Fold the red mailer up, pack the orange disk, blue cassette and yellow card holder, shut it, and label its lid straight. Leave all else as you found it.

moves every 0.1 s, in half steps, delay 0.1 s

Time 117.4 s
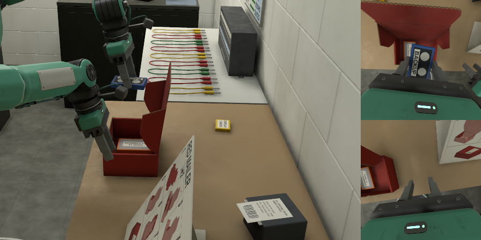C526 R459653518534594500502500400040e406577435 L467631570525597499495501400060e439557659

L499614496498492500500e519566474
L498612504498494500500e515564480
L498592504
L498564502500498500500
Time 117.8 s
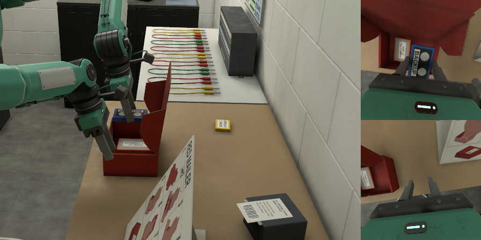C526 R459653518534594500502499400040e406577435 L468656568526597500502500400060e442570654

L496534503
L498510504
L498498504
hold
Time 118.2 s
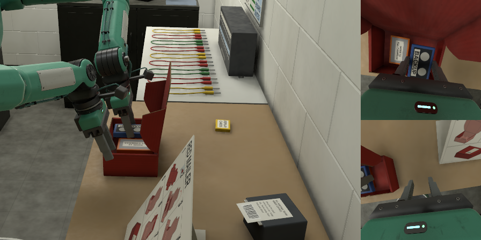C526 R459653518534594500502500400040e406577435 L468662568525597501502500400060e443573654

hold
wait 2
L499496504
hold
hold
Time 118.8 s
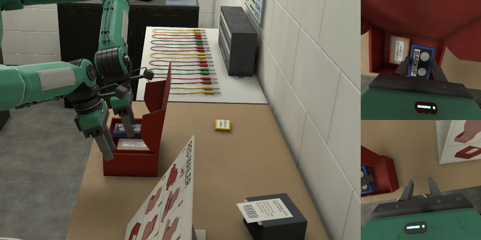C526 R459653518534594500502500400040e406577435 L468662569525597501502500400060e443573654

hold
L500524500
L504552499
L508572501e505544480
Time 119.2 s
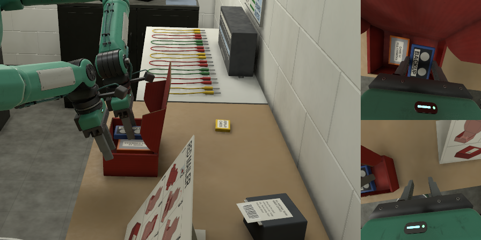C526 R459653518534594500502500400040e406577435 L469668568525597501503500400060e443577653

Re502496500 L510578501
L508570503
L504554502
L500540502
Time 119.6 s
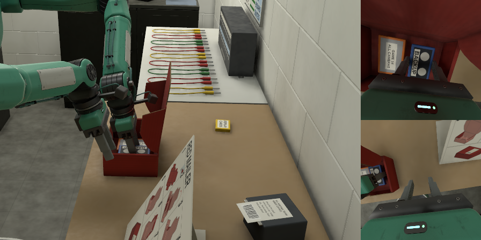C526 R459653518534594500502500400040e406576435 L471683568525597501503500400060e444586650

L498526502
L500512502
L498502502
hold
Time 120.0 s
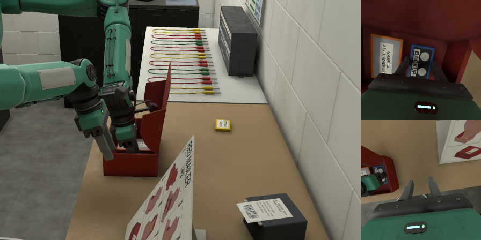C526 R459653518534594500502500400040e406576435 L471687568525597501503500400060e444589649

L498498504500500498513
hold
L498496502
hold
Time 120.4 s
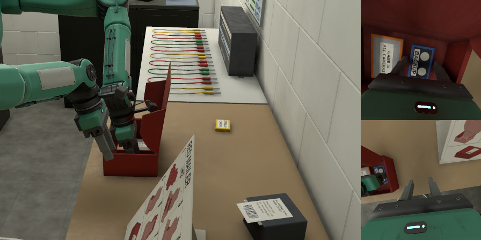C526 R459653518534594500502500400040e406576435 L471687569526596501503500400073e444589649

hold
hold
L498494502
L498470502
L498440502
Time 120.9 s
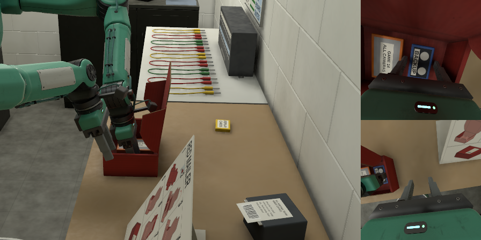C526 R459653518534594500502500400040e406576435 L471685568526596501502500400073e444587650

Re502500500 L488416502e500446514
L474406501e498438516
L462416499e496448514
L460440501e495460507
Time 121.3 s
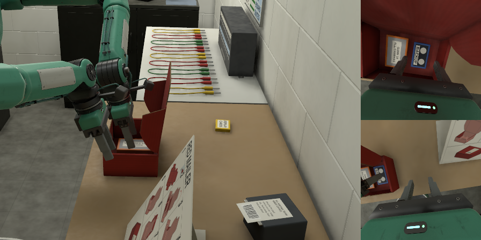C526 R459653518534594500502500400040e406576435 L466666568527596501502500400073e443575653

L472466500e497478506
L490486501
hold
hold
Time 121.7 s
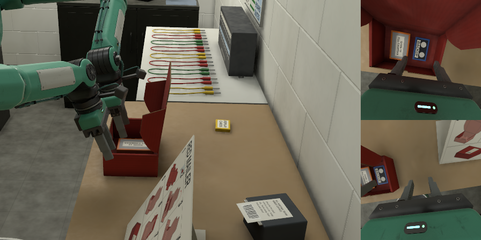C526 R459653518534594500502500400040e406576435 L463662568526596501502500400073e443572654

hold
hold
E504492
E515469
E527442
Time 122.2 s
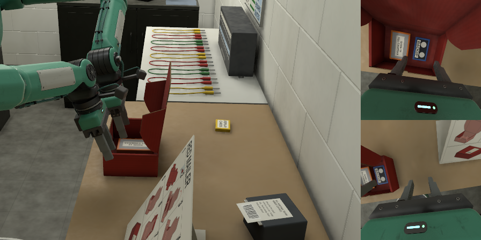C526 R459653518534594500502500400040e406576435 L463662568526596501502500400073e443572653

E535426
E533431
E522454
hold
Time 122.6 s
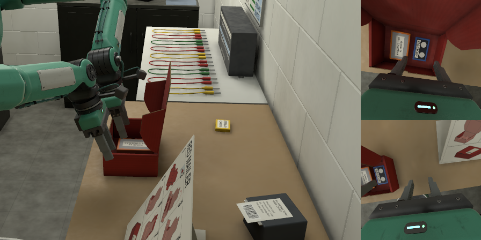C526 R459653518534594500502500400040e406576435 L463662568526597501502500400073e443572653

hold
hold
hold
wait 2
L498496529
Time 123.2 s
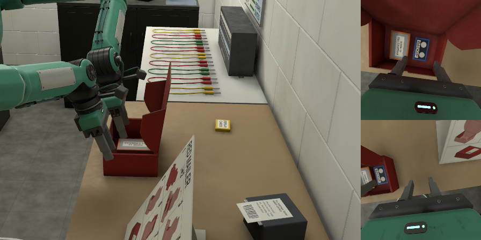C526 R459653518534594500502500400040e406576435 L463662568526597501502500400073e443572653

L498494560
L500490590499502498500e482484578
L500488609
L498486615499500498500
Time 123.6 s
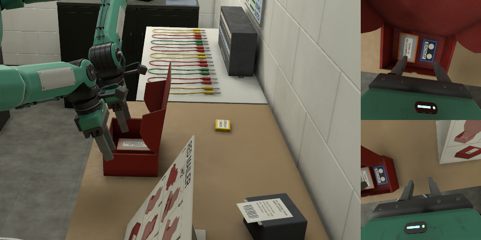C526 R459653518534594500502500400040e406577435 L463661583527596500501500400073e439569670

L498488615501500498500e458484602
L500488615501500498500e450482600
L500488617501502496500e444492602
L499488619e435492601
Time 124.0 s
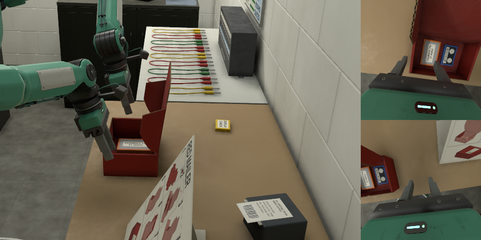C526 R459653518534594500502500400040e406577435 L464658608529596500501500400073e428566694

L498490616501500498500e433496590
L501490613499500498500e425498588
L505488612499500496500e420500582
L521490609501500496500
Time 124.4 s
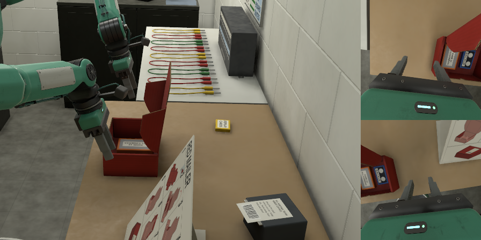C526 R459653518534594500502500400040e406577435 L464656634532595499500499400073e410565714

L541488598501502496500e439526556
L570492578500502494500
L596496555500502494500
L611496526502502492500
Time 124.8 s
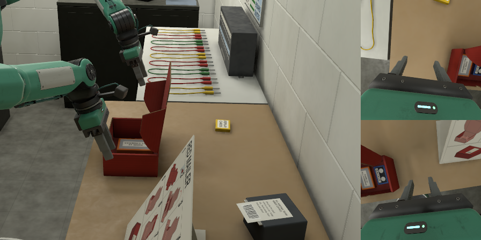C526 R459652518534594500502499400040e406577435 L476655654535594499499499400073e403570721

L615496506502502492500e552506460
L618498498500502492500e560504449
L615502493500502492507e561510444
L612512484500502492500e566522435
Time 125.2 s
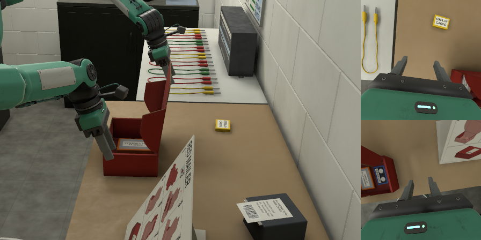C526 R459653518534594500502499400040e406577435 L502655656540592499497500400073e415571712

L609524473499502491512e568534427
L600538460499502489500e569542419
L589550448501504490513
L581556441500504492500
